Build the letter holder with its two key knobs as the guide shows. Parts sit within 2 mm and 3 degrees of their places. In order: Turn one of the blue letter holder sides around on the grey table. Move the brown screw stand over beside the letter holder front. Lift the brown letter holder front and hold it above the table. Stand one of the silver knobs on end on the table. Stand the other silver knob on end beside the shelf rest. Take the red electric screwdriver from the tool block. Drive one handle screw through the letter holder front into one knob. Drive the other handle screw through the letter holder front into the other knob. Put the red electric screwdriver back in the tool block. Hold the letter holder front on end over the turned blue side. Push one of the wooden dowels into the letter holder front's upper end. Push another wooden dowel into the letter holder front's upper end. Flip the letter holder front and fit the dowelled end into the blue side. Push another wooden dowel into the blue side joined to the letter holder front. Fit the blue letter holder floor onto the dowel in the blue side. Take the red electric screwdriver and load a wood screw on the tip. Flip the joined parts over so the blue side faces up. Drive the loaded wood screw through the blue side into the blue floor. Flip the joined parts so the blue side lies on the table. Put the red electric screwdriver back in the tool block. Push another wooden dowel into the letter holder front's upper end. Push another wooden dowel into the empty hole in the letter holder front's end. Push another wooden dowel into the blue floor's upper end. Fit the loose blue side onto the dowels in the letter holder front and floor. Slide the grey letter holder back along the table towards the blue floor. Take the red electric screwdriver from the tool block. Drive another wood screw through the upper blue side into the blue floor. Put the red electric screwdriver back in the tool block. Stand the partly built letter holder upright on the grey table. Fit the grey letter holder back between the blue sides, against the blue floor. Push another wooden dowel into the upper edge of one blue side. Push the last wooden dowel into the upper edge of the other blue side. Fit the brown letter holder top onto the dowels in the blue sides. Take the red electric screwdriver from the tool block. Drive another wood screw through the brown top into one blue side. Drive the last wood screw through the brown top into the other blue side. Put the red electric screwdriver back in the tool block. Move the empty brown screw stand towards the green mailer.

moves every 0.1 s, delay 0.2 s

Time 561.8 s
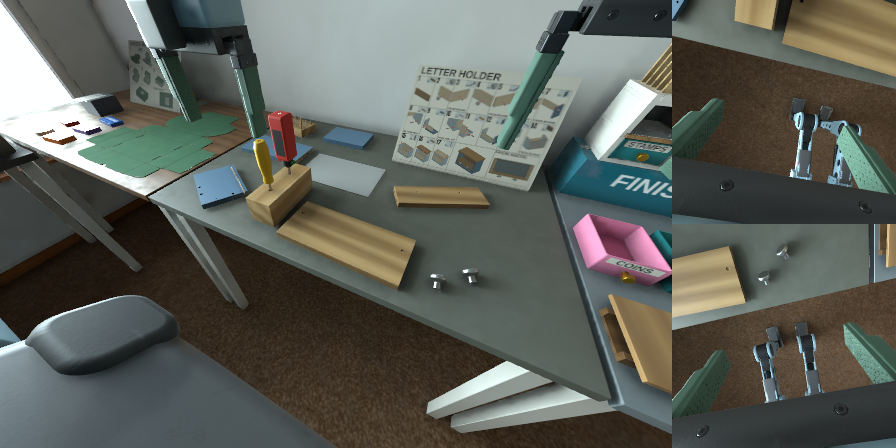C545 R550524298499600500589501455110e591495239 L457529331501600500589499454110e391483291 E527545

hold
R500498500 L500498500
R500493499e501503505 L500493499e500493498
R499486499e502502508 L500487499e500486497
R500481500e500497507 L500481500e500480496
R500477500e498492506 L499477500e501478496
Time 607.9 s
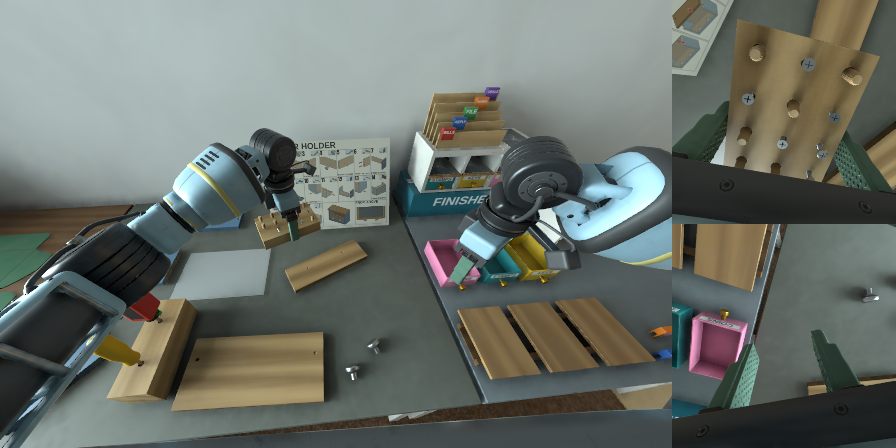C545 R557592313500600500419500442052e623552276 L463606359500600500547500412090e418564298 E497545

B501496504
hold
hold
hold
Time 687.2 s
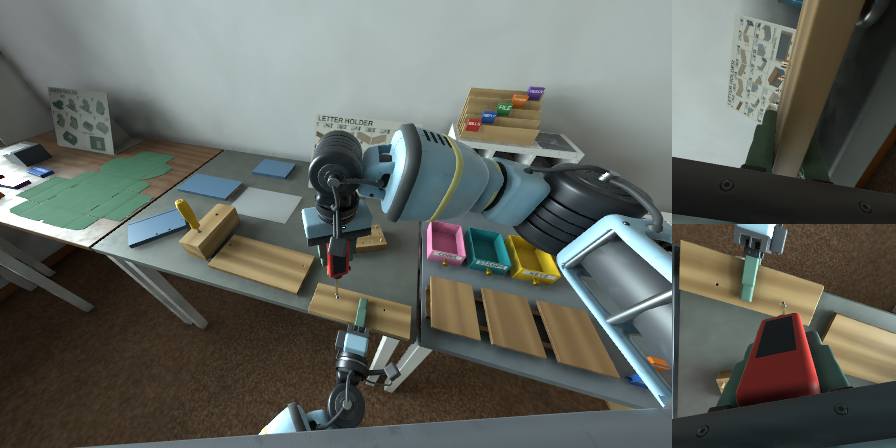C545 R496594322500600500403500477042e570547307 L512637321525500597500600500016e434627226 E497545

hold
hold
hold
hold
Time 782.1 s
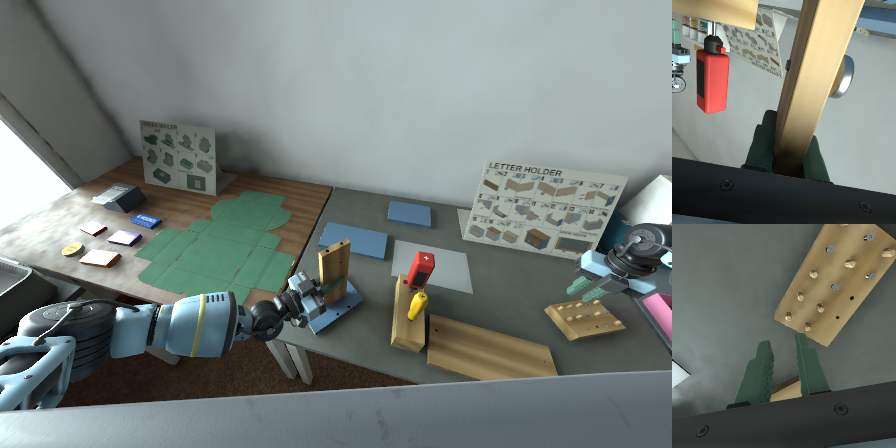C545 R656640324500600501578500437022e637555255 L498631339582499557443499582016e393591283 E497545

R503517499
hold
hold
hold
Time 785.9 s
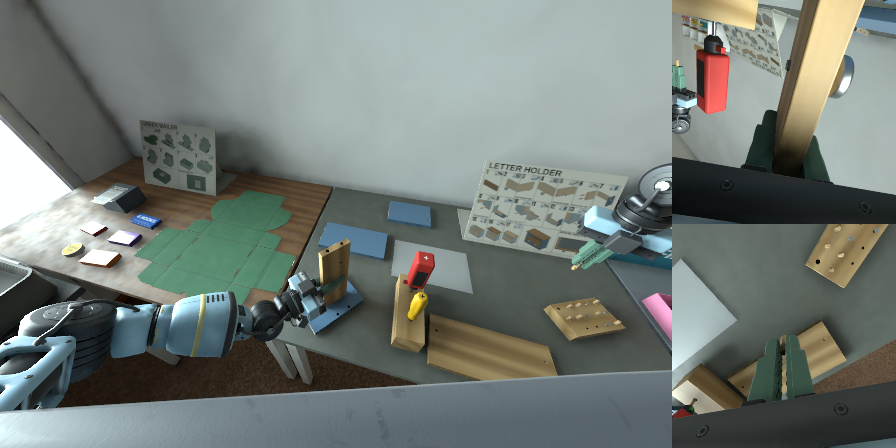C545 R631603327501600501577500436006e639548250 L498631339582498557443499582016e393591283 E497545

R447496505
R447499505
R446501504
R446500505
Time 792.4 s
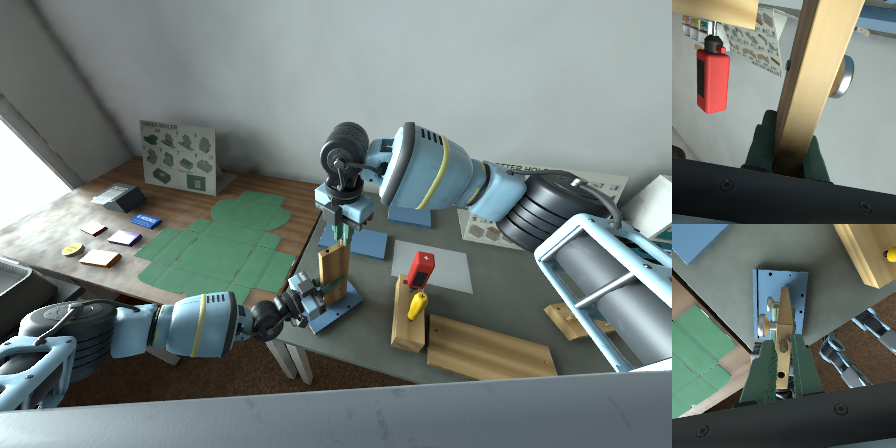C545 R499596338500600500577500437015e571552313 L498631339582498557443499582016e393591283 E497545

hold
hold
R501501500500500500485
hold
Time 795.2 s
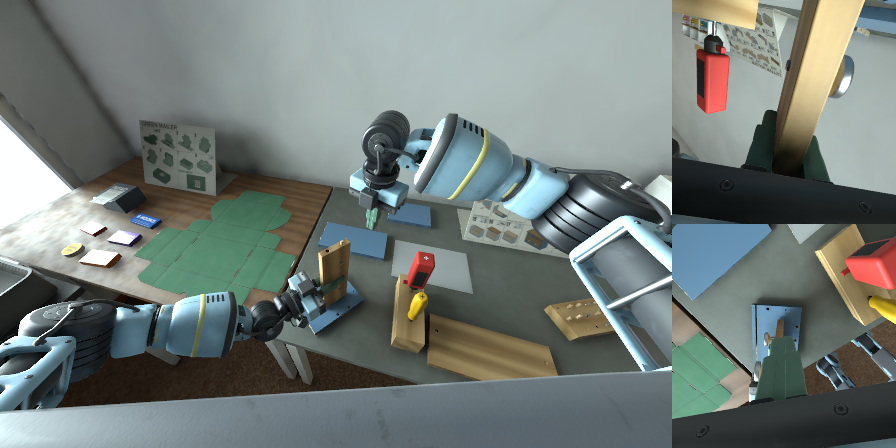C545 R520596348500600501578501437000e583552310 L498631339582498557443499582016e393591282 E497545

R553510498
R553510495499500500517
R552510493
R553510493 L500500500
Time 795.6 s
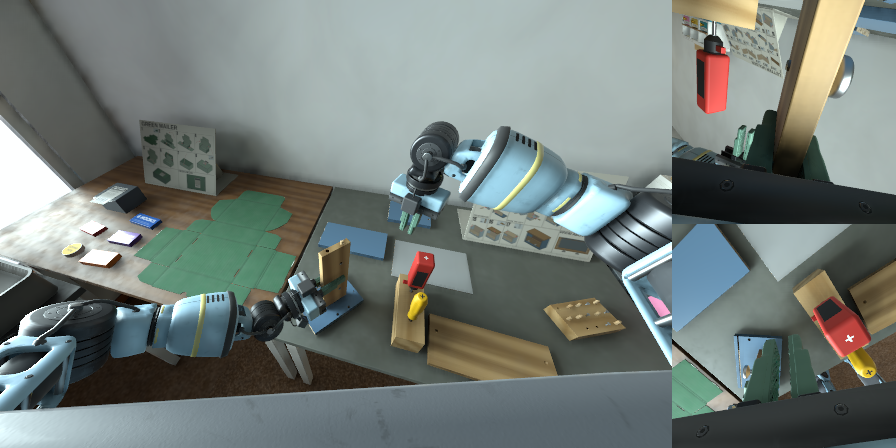C545 R543601349500600501578501437018e600554302 L498631339582498557443499582016e393591283 E497545

R553509493
R553508493
R553507493
R554505494
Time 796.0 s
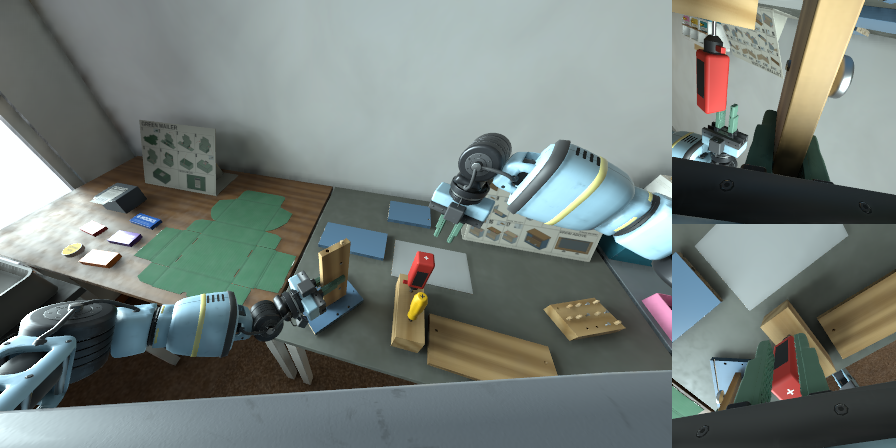C545 R569605346500600501578501437022e618555287 L498631339582498557443499582016e393591283 E497545

R554504493
R554503493500500499500
R553502493
R553501493
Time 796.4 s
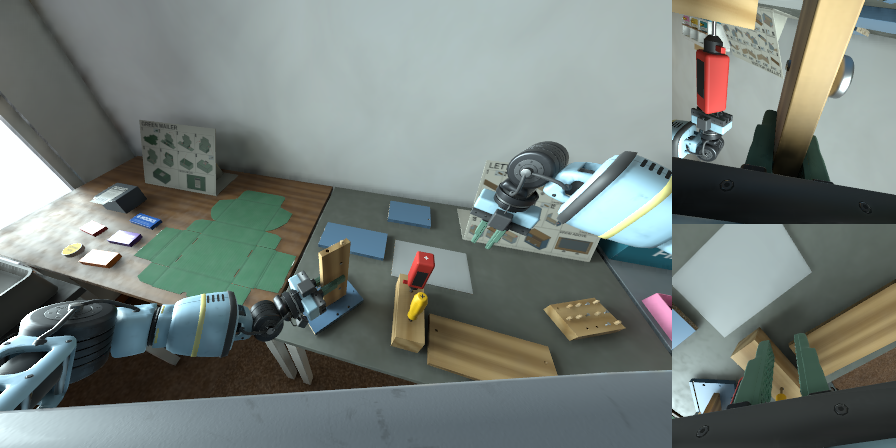C545 R592607343500600501578501437022e628554275 L498631339582498557443499582016e393591283 E497545

R554500493
R554501493
R553505491
R551510489
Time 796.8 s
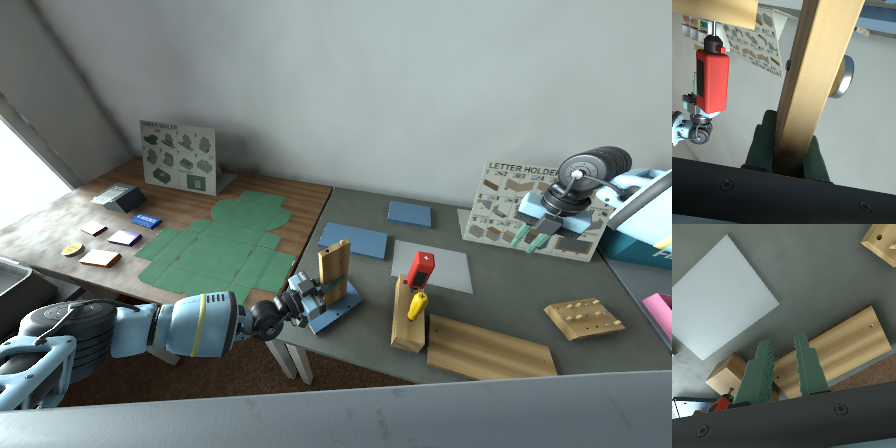C545 R616607340500600501578500437022e634552265 L498631339582498557443499582016e393591283 E497545

R548518486
R544525484
R538532481
R533536479499500500500
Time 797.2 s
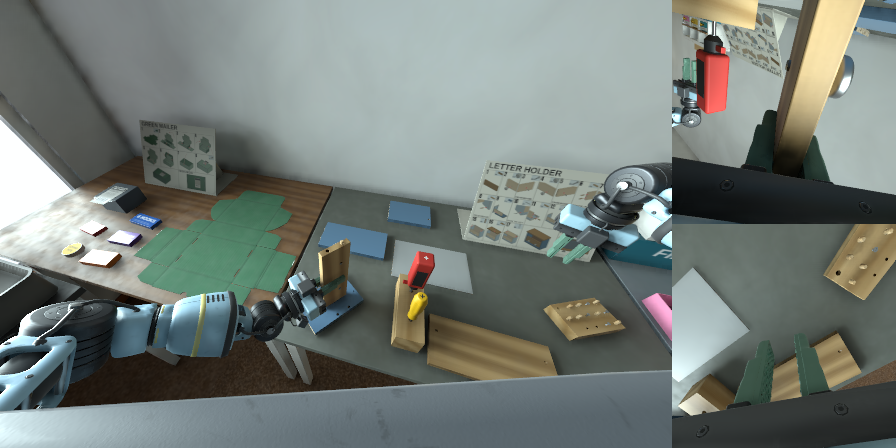C545 R634613335500600501578500437022e636552259 L498631339582498557443499582016e393591283 E497545

R530540478
R528541478
R527541478
R526540479
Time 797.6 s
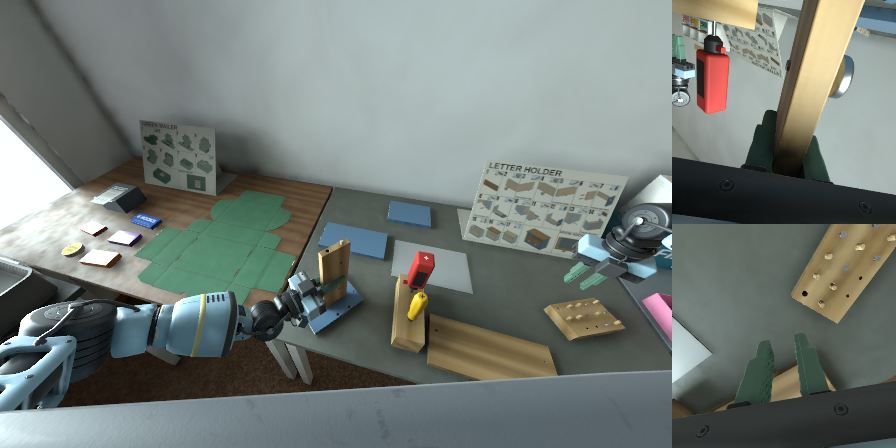C545 R649629325500600500578500437022e638553253 L498631339582498557443499582016e393591283 E497545

R520535484
R512528490e498504504
R505516495
hold
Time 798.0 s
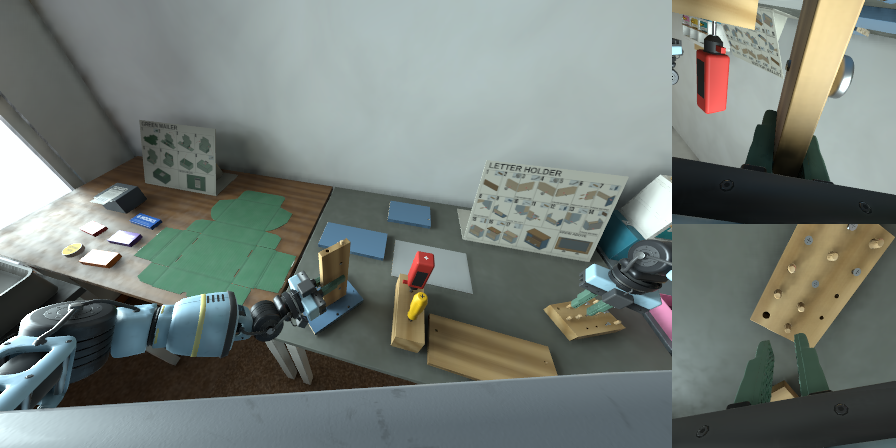C545 R659646317500600500578500437022e638556252 L498631339582498557443499582016e393591283 E497545

hold
hold
hold
R499510500
R497520500
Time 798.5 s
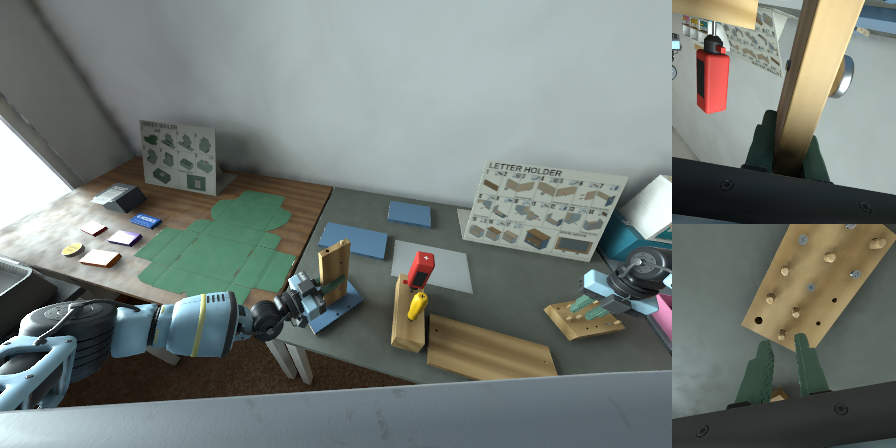C545 R659647317500600500578500437022e638556252 L498631339582498557443499582016e393591283 E497545

R497522500
R499517500
R500509500
hold
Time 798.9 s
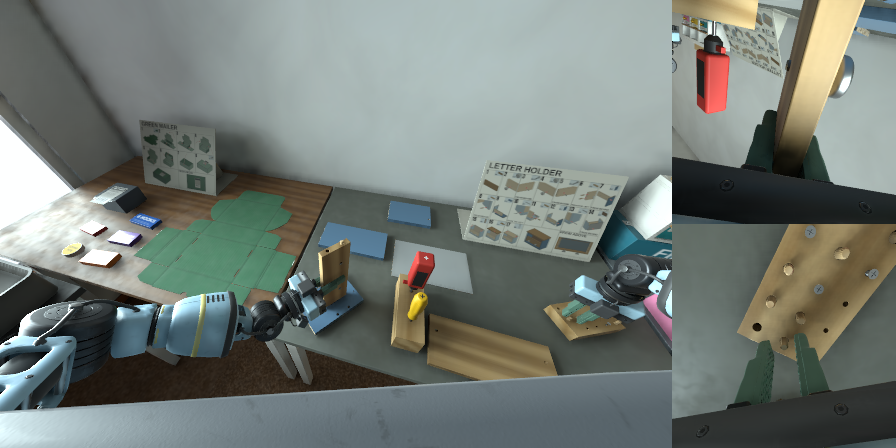C545 R658655317500600500578499437022e636559255 L498631339582498557443499582016e393591283 E497545

hold
hold
R500500500500500500478
hold
hold
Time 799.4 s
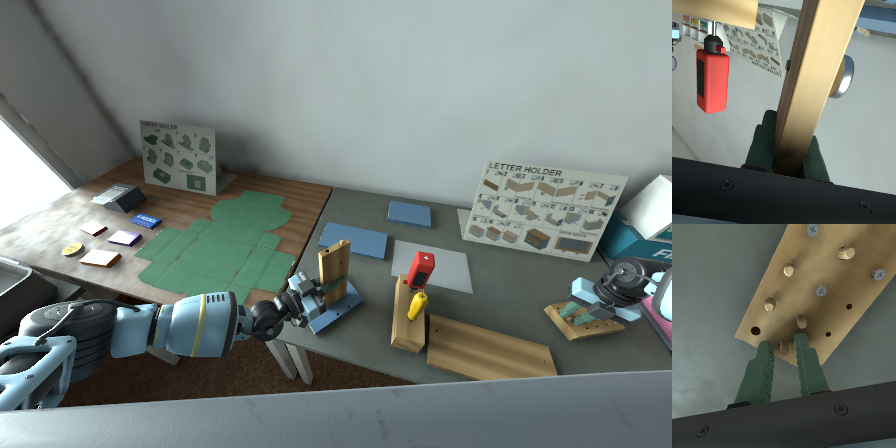C545 R658656317501600500578500437018e636560256 L498631339582498557443499582016e393591283 E497545

hold
hold
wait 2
R500487500
R500473501
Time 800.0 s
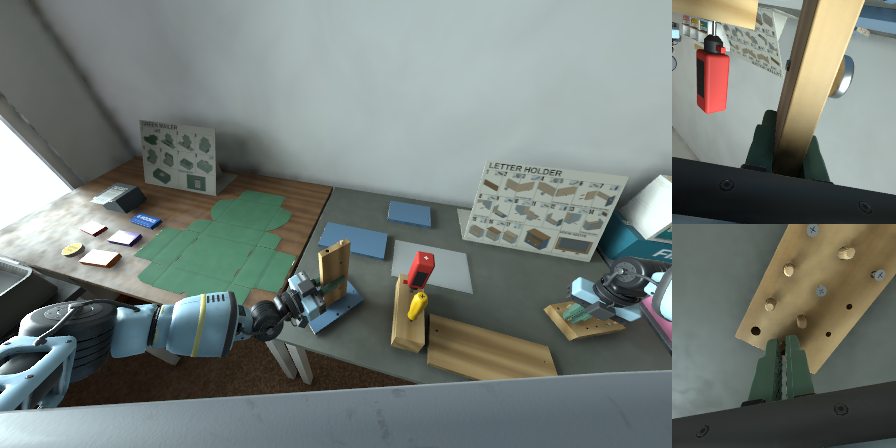C545 R658656317501600500578500437006e636560256 L498631339582498557443499582016e393591283 E497545

R497462504
R493458507
R489454511
R486452513
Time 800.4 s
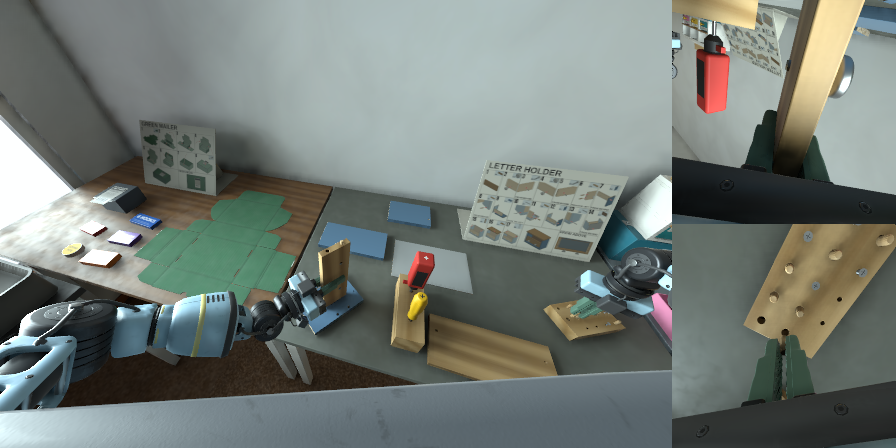C545 R658646317501600500578500437006e638556252 L498631339582498557443499582016e393591283 E497545

R485450514
R485450514500500500500
R485450514
R484451514
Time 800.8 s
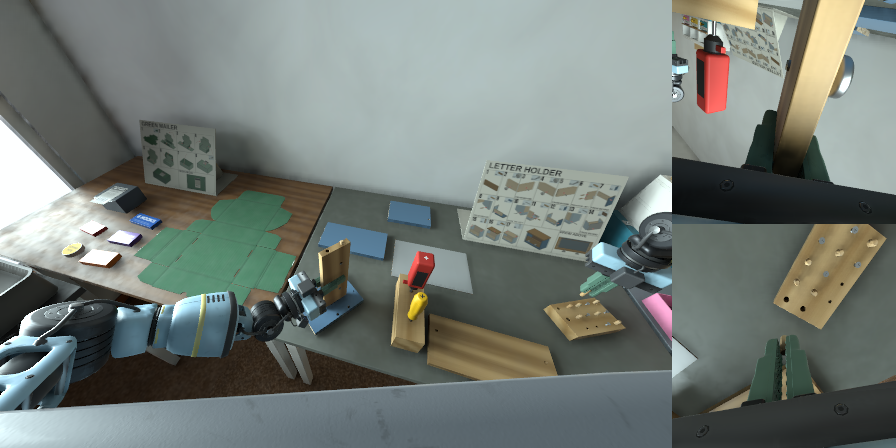C545 R651622324501600500578500437006e639550250 L498631339582498557443499582016e393591283 E497545

R484451514
R484451515
R484451515
R485451514
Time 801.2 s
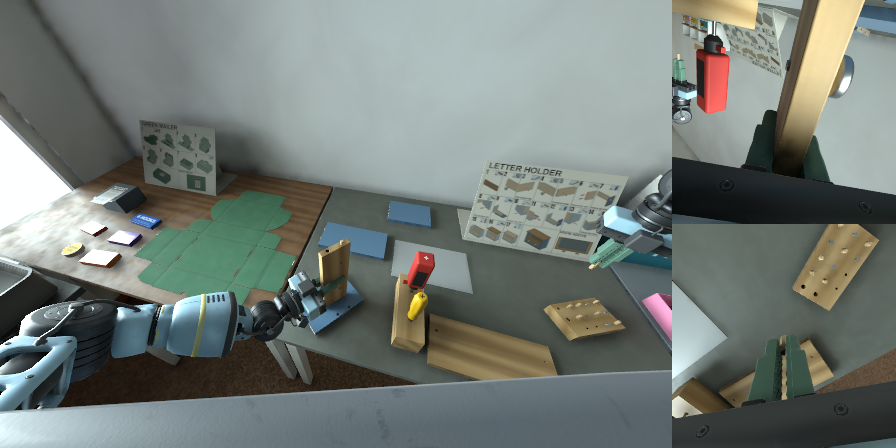C545 R645603329501600500578500437006e638549252 L498631339582498557443499582016e393591283 E497545

R485451514e492489521
R483451514
R477453514
R471459513
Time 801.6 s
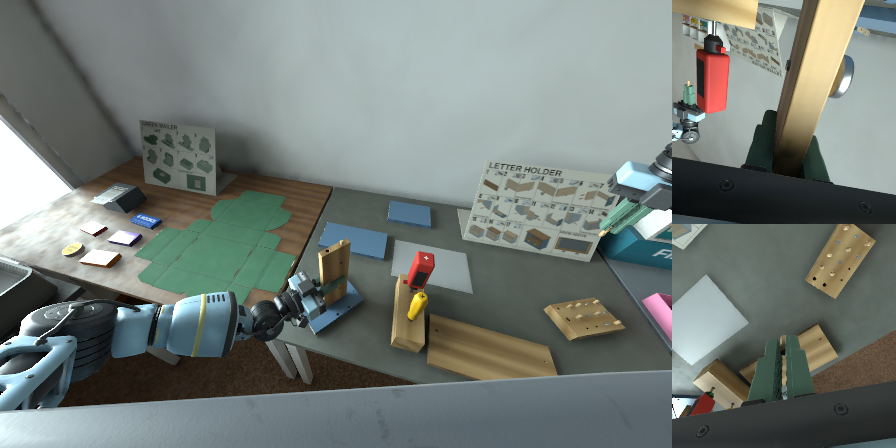C545 R639582335500600500578500437006e636546261 L498631339582498557443499582016e393591283 E497545

R463466512
R456475510e489485518
R450485508e491482513
R448493506500500500500e491482511
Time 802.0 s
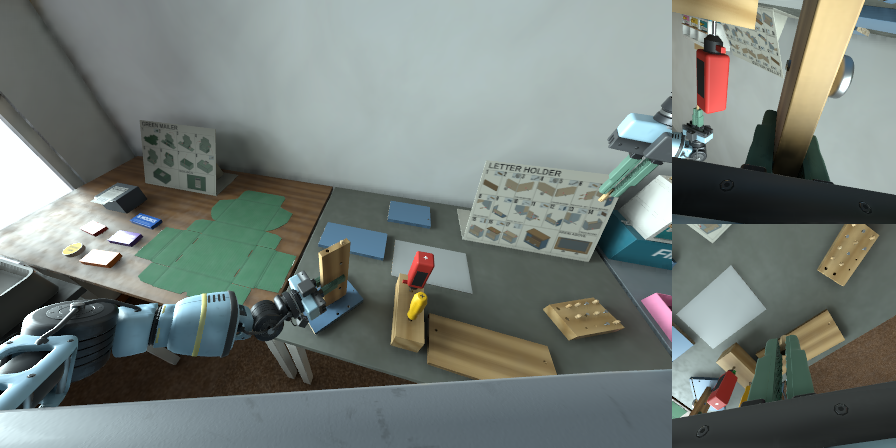C545 R626564341500600500578500437006e630541272 L498631339582498557443499582016e393591283 E497545

R447498505e490484511
R446499505e488486514
R446502505e486487516
R447501504e484489518
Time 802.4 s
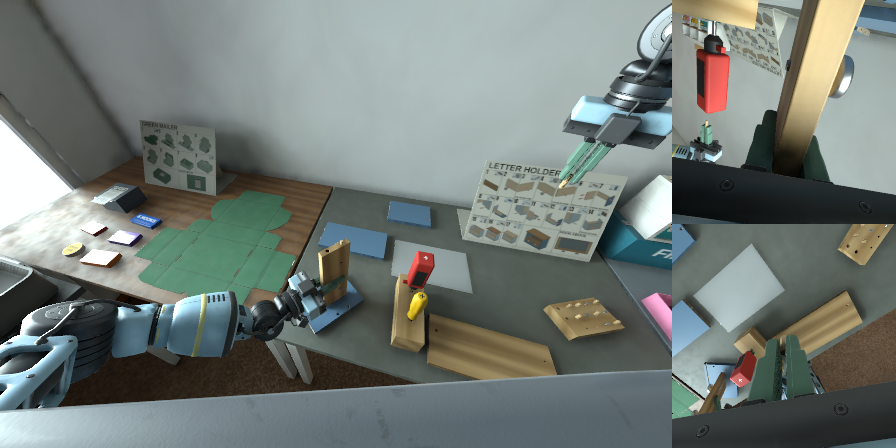C545 R604560344501600500578499437006e626533277 L498631339582498557443499582016e393591283 E497545

R447499504e481491520
R446501505
R446500505
R446501505
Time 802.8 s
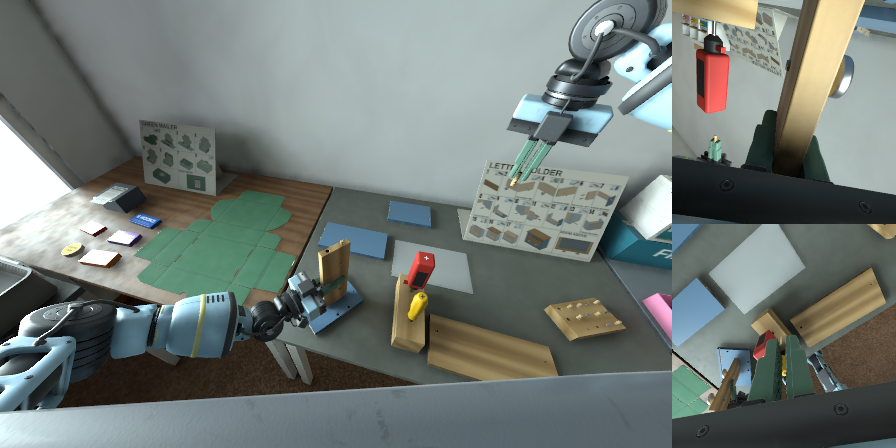C545 R581560346501600500578499437006e619528284 L498631339582498557443499582016e393591282 E497545

R446500505
R447500504
R447500504e466492520
R446501504e463491519
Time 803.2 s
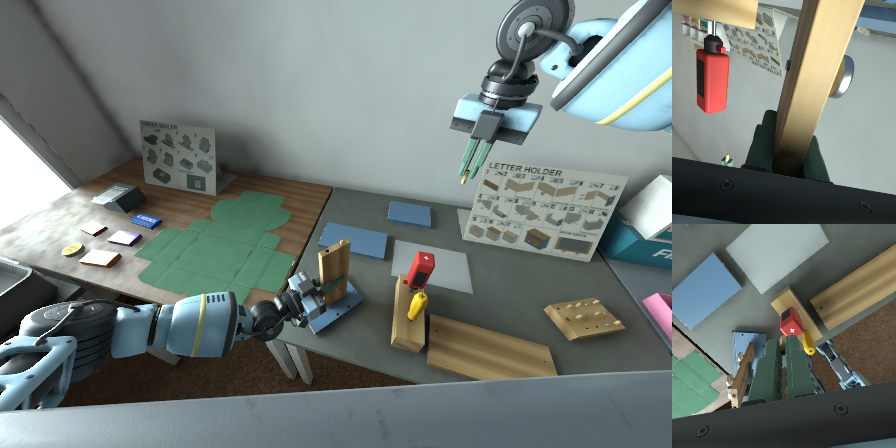C545 R557560349500600500578499437006e607526295 L498631339582498557443499582016e393591283 E497545

R446502504
R447505502
R449509498501500500500
R450515493
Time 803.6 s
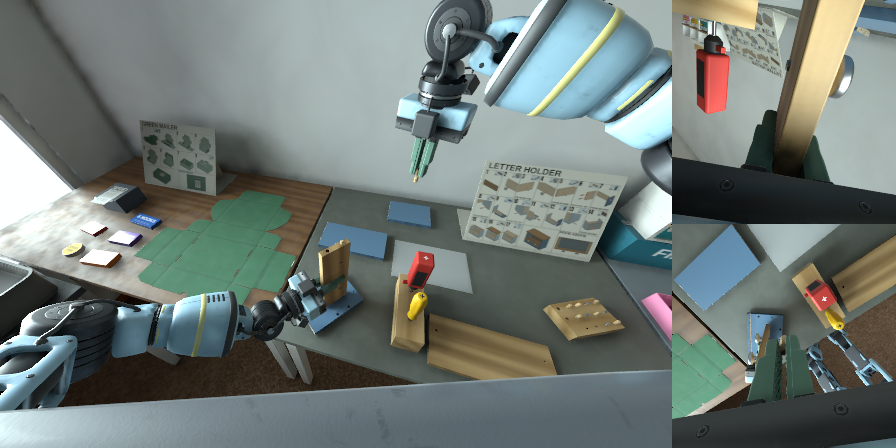C545 R533561351501600499578499437006e591523304 L498631339582498557443499582016e393591283 E497545

R454523487
R459529482
R465533479
R469536476
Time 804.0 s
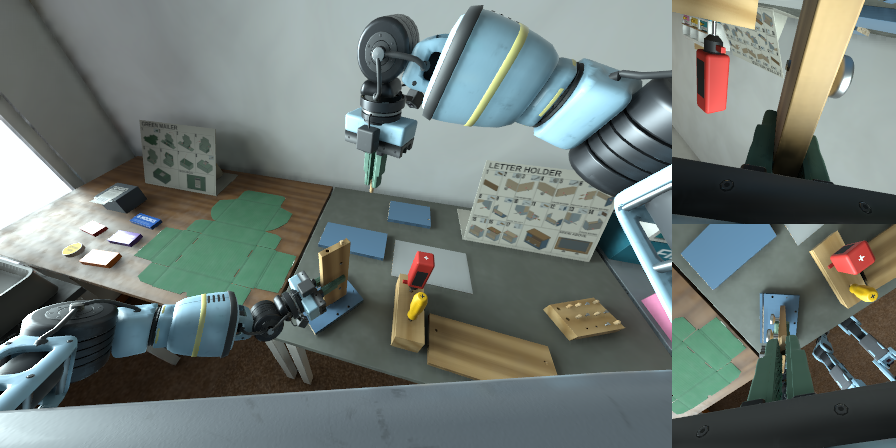C545 R510569347501600500578499437006e574527310 L498631339582498557443499582016e393591283 E497545

R471537475
R472536476e484513504
R479532482
R487527489
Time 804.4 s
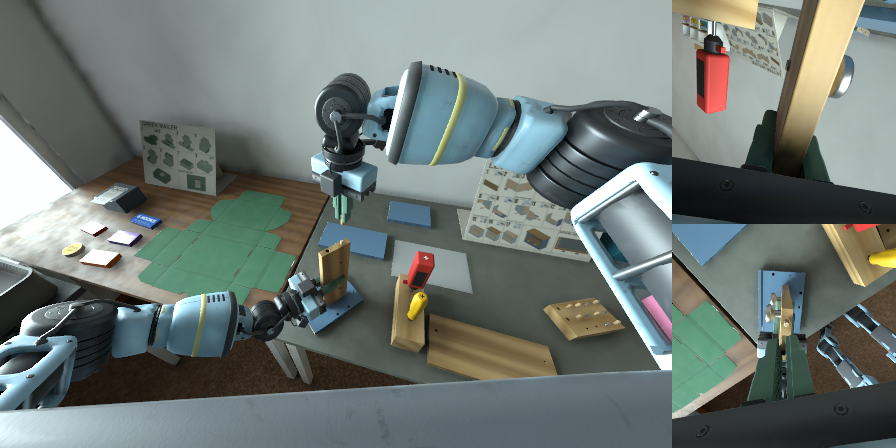C545 R497582338501600500578500437006e569532312 L498631339582498557443499582016e393591283 E497545

R494516495
hold
hold
hold
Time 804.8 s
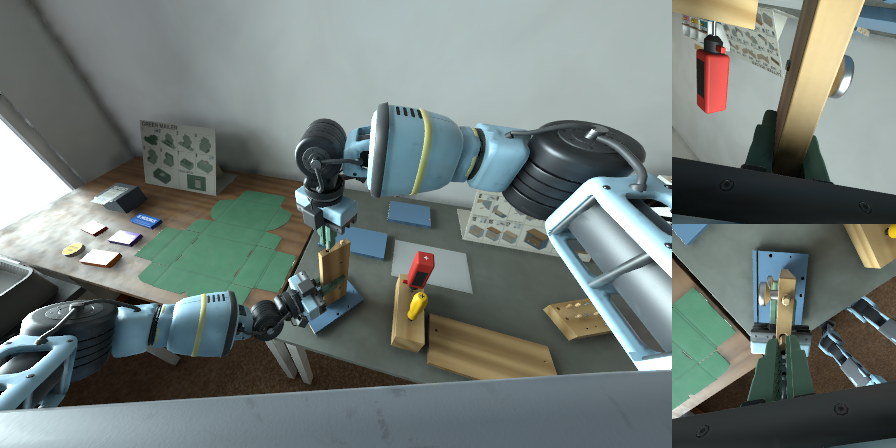C545 R491594332501600500578500437006e564537313 L498631339582498557443499582016e393591283 E497545

hold
R501501500
R501503500
R501505500
R501506500
R501505500
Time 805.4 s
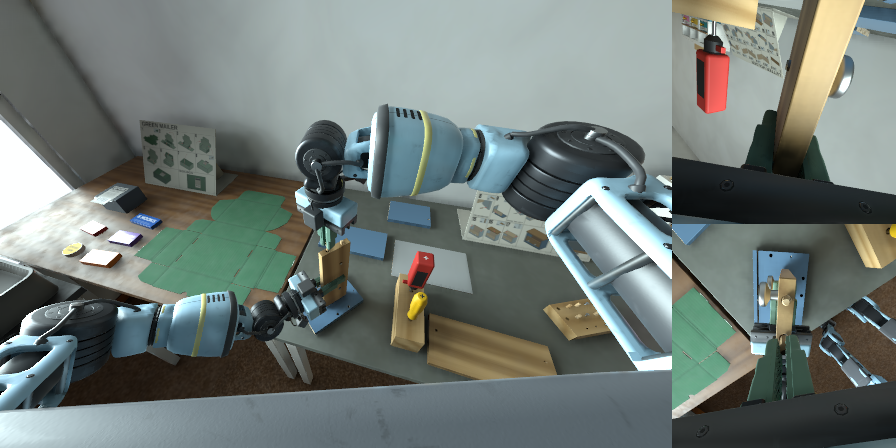C545 R491594333501600500578500437006e565537313 L498631339582498557443499582016e393591283 E497545

R501504500
hold
hold
R501505500
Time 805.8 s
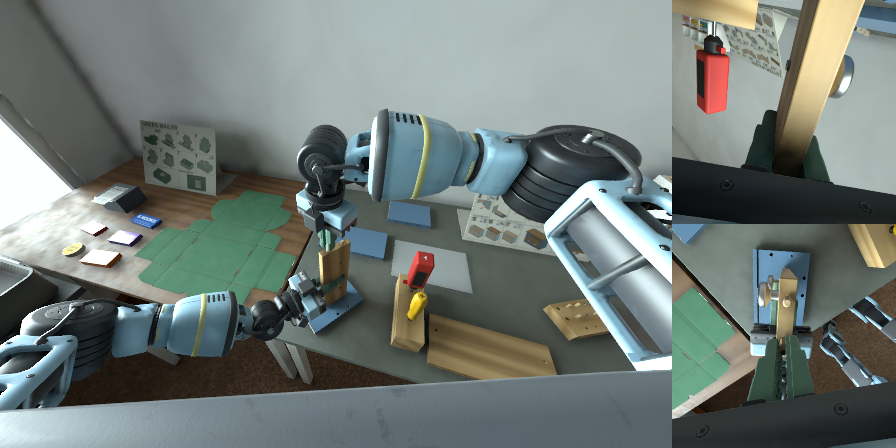C545 R491596333500600500578500437006e565538313 L498631339582498557443499582016e393591283 E497545

R501508500
R502509500
R502510500
hold
hold
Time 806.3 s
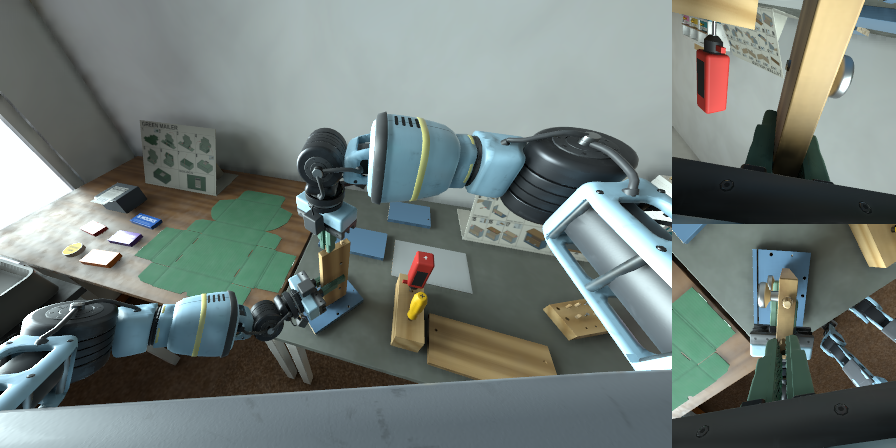C545 R491597333500600500578500437006e565538314 L498631339582498557443499582016e393591283 E497545

R502504501
R502502501500500499510
R502501501500500499509
R500500500
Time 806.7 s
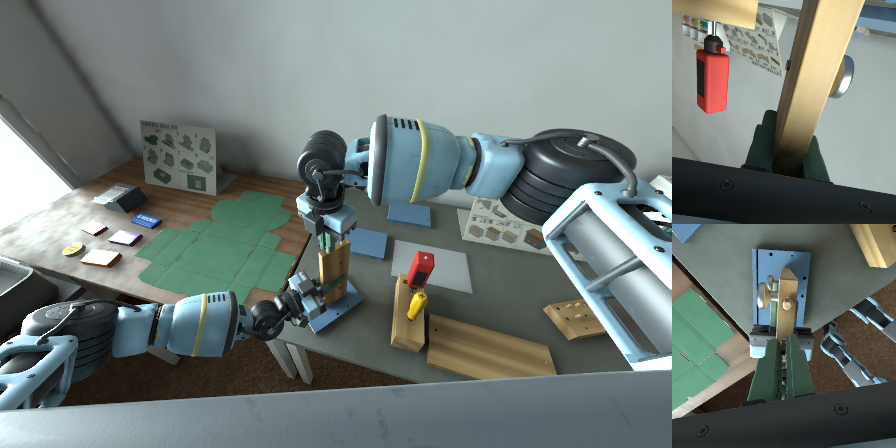C545 R491598333500600500578500437006e565539314 L498631339582498557443499582016e393591283 E497545

hold
R500498500
R500493500
R500487500
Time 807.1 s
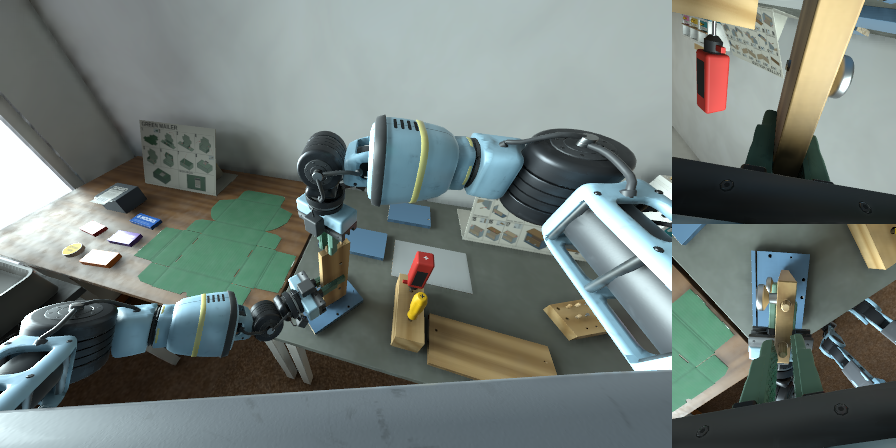C545 R491598332501600500578500437015e565539313 L498631339582498557443499582016e393591283 E497545

R501488499
R502493499
R501497500
hold
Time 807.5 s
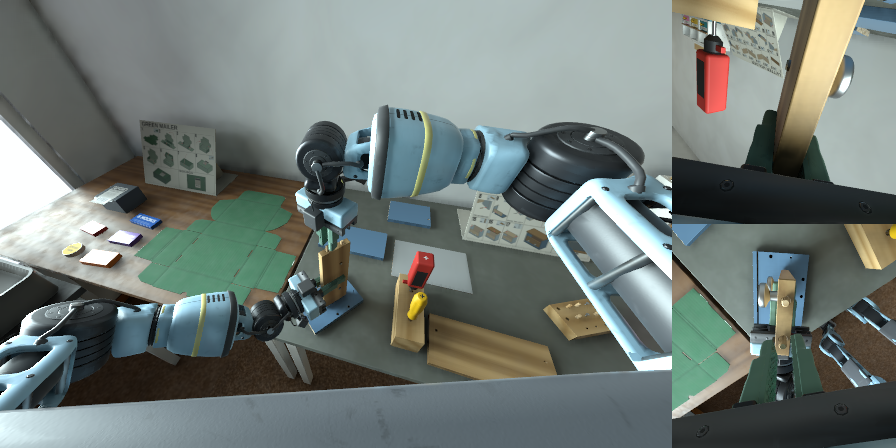C545 R491594332501600500578500437015e565536313 L498631339582498557443499582016e393591283 E497545

hold
R500500500500500500485
hold
hold
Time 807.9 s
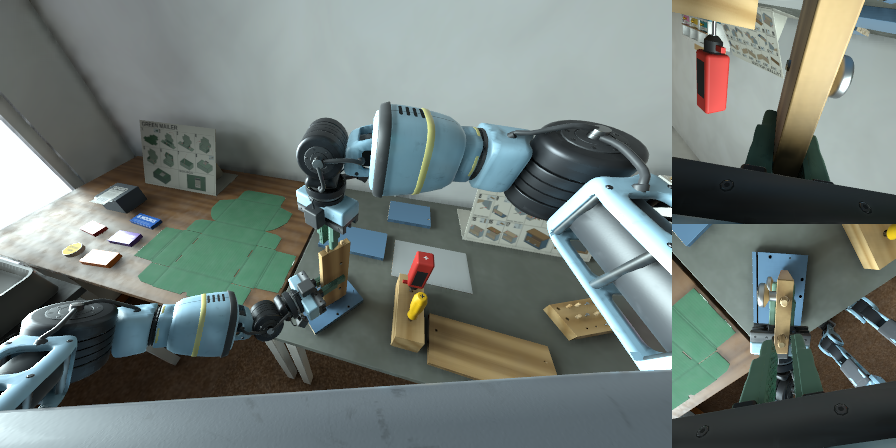C545 R491593332501600500578500437015e565536313 L498631339582498557443499582016e393591283 E497545

hold
R500501500
R500504500
R500508500
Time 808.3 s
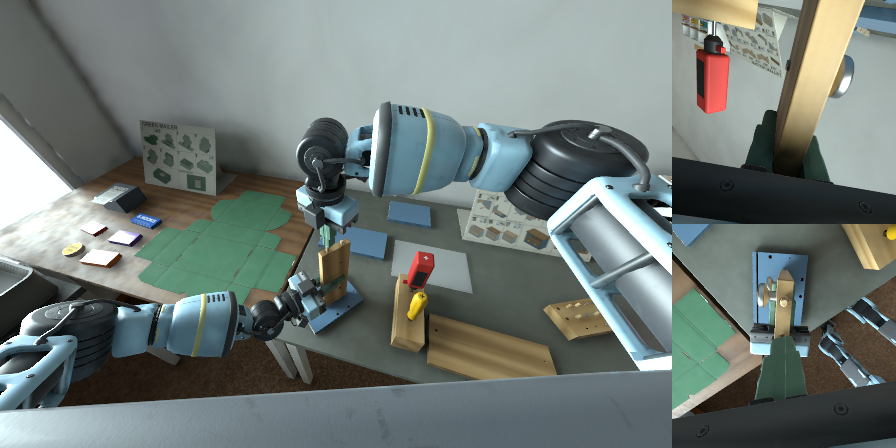C545 R491593332501600500578500437000e565536313 L498631339582498557443499582016e393591283 E497545

R500510499
R500510499
R501513500
R502516501
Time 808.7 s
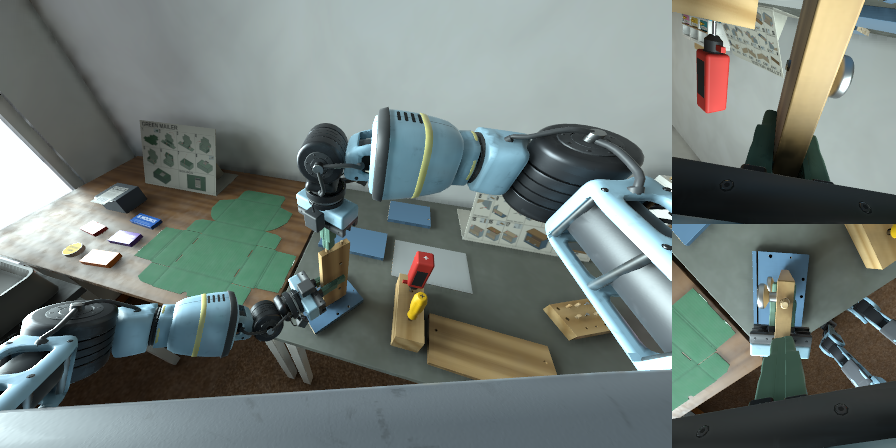C545 R491595332500600501578500437000e565538314 L498631339582497557443499582016e393591283 E497545

R502518501
R502519501
R503517501
R503517501499500499500
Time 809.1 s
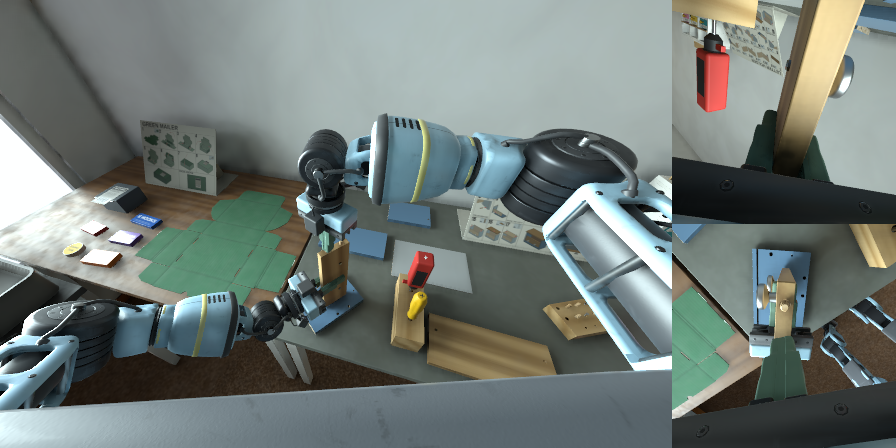C544 R491597333500600501578501437000e565539314 L498631340582497557443499582016e394591283 E497545

hold
hold
R503505501
R502492501500500499500
